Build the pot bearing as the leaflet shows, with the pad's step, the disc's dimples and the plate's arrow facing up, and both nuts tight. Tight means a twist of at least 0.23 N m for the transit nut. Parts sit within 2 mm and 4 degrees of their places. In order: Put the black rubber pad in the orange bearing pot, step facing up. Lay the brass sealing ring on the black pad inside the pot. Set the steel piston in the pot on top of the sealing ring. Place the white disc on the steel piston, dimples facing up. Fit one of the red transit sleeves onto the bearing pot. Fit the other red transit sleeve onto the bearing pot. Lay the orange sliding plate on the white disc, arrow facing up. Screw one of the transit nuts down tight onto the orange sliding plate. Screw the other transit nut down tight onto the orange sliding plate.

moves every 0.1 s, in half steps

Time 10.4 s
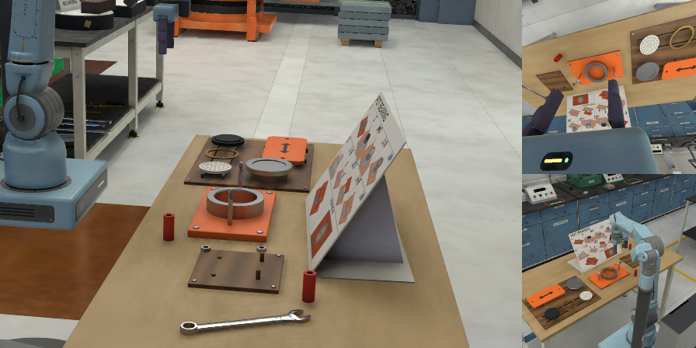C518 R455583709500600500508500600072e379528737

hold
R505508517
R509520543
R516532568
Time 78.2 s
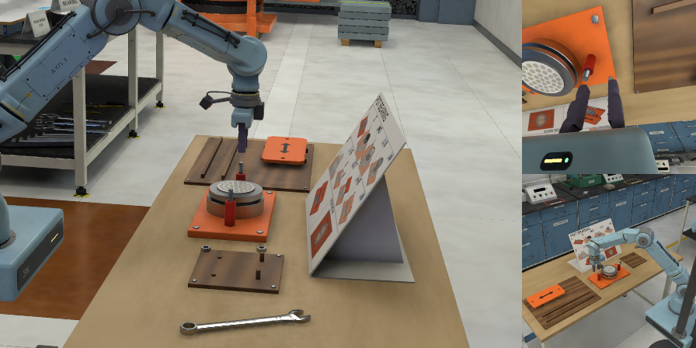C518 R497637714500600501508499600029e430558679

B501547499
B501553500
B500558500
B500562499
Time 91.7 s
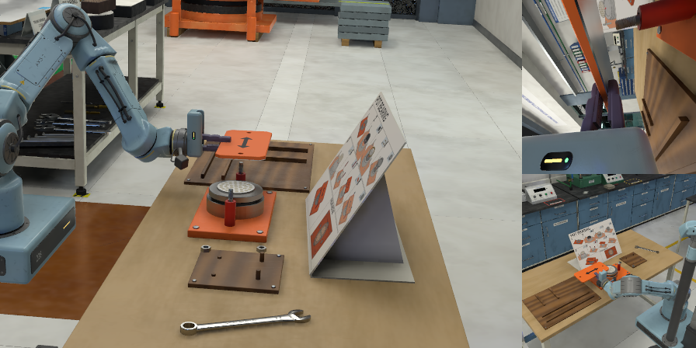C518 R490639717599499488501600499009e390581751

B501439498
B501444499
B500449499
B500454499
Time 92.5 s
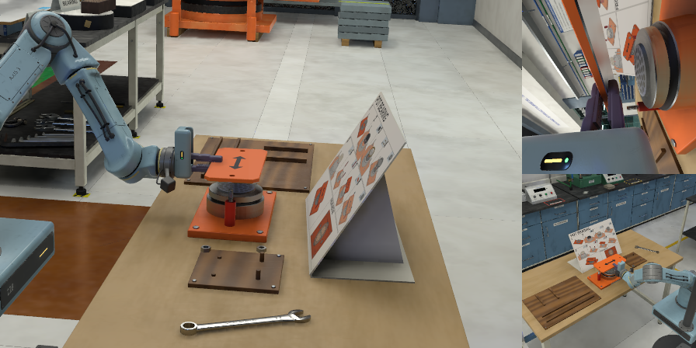C518 R487639676599499487501600500009e387581712

B500493500
hold
hold
hold
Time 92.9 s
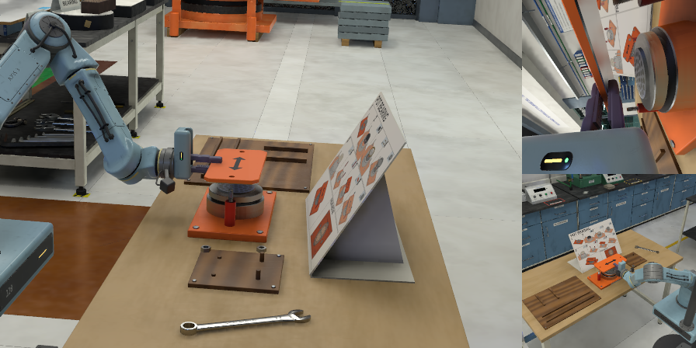C518 R487639675599499487501600500009e387581710

hold
R499500504
R498506511499500496500
R496506515
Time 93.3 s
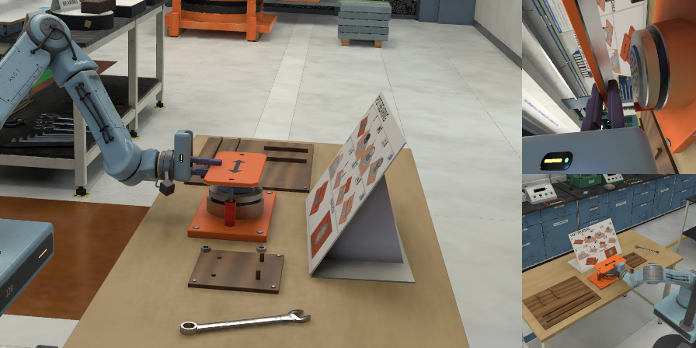C518 R486641677599501487499600499009e387582711

R498502513
R499500506501500494500
hold
R498490498499500494500
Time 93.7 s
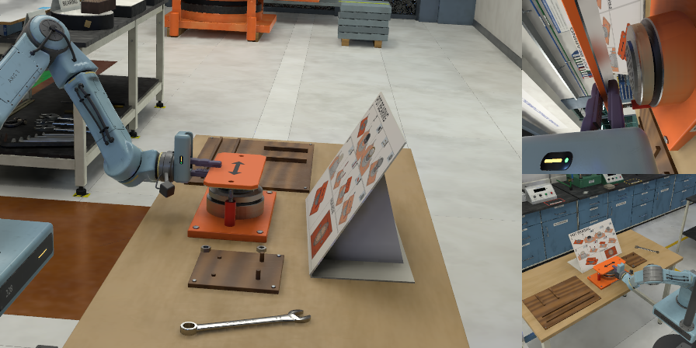C518 R486642678599501487499600500009e386583711

hold
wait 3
R500490500
R500488500
hold
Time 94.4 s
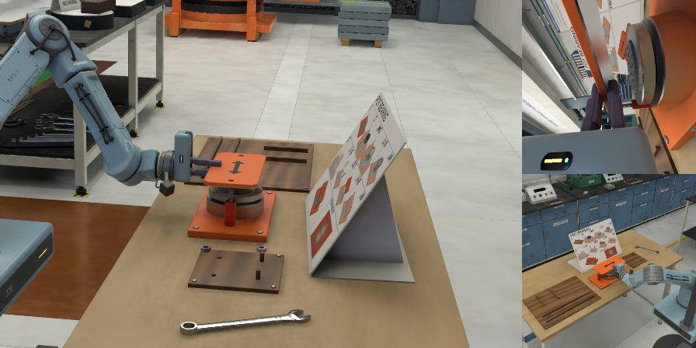C518 R486642678599501487499600499009e386583711

hold
hold
R500500498
R500508500
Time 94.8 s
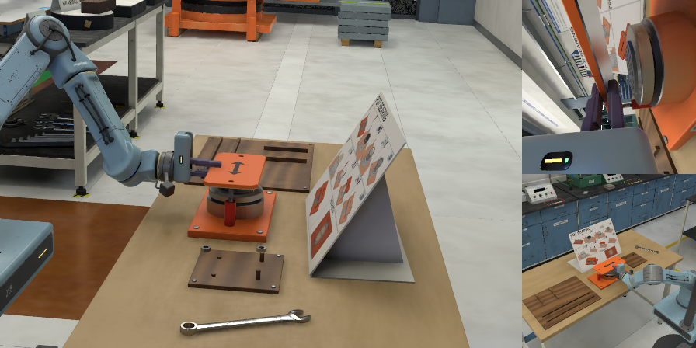C518 R486643678599501487499600500009e386583712

R500510500
R500506500
R500504498
R500504500
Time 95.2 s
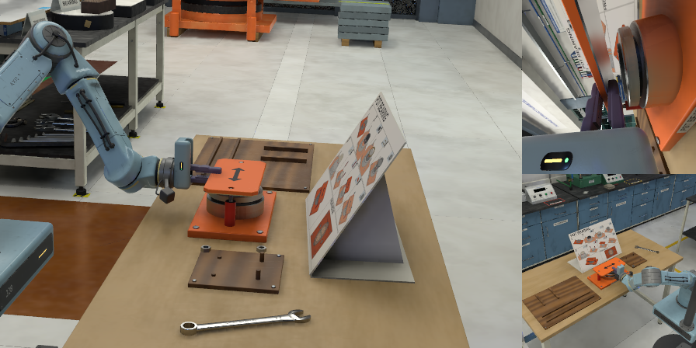C518 R486646678599501487499600500009e387587713

R498500500
hold
hold
hold
R500494500501500506500
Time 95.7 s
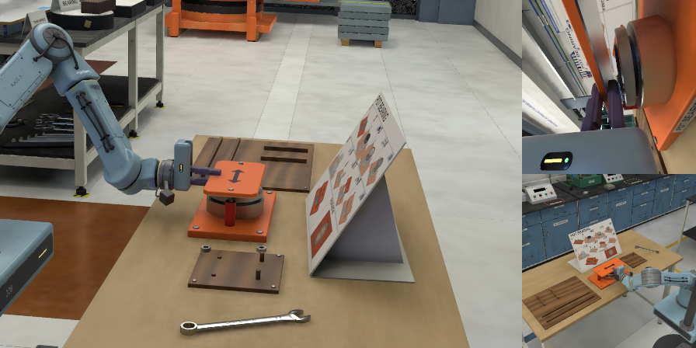C518 R486647678599501487499600499009e387588713

R500498500503500516500
R499496496504500510500
hold
hold
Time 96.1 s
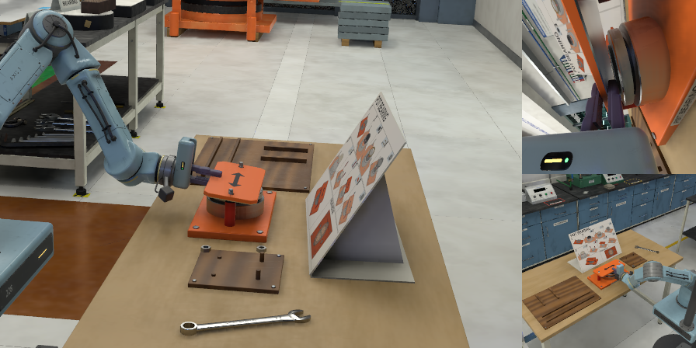C518 R486648678598513488487599501009e388580709

R500498500500500500511
hold
hold
hold
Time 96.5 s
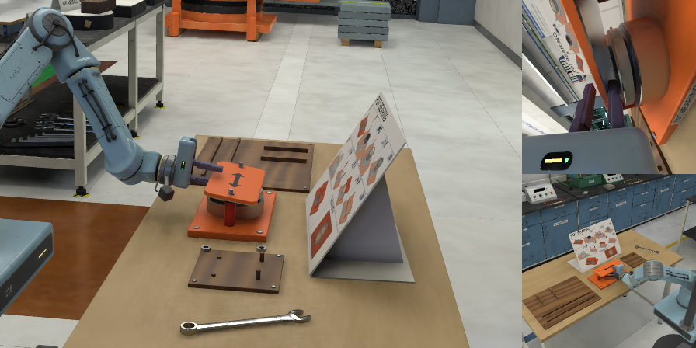C518 R486648678598514488486599501020e389579709

hold
hold
R492498501
R484498501
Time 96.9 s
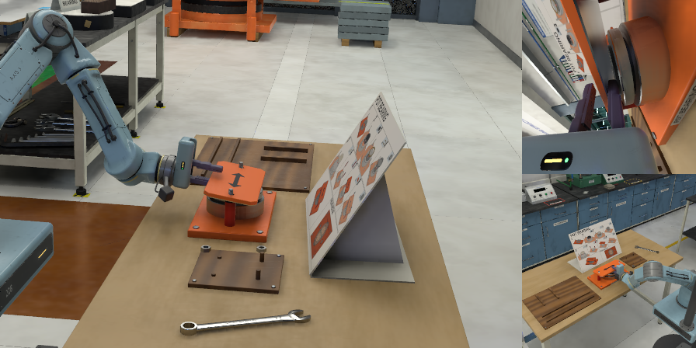C518 R486648678598513488487599501020e388580709

R478500502
R478502504
R476502504
R480500503
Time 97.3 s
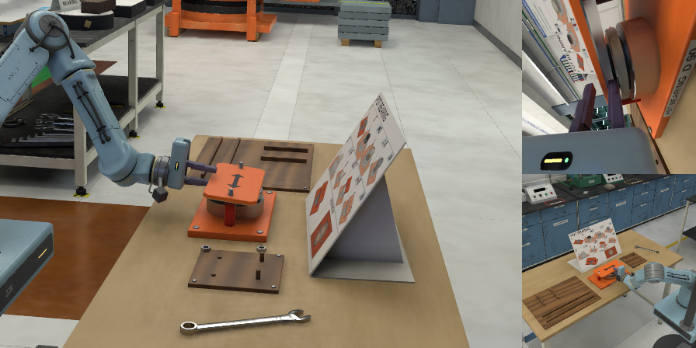C518 R483649678598513487487599501020e385580710

R484500503
R482498503
R474494504500502502500
R466490504
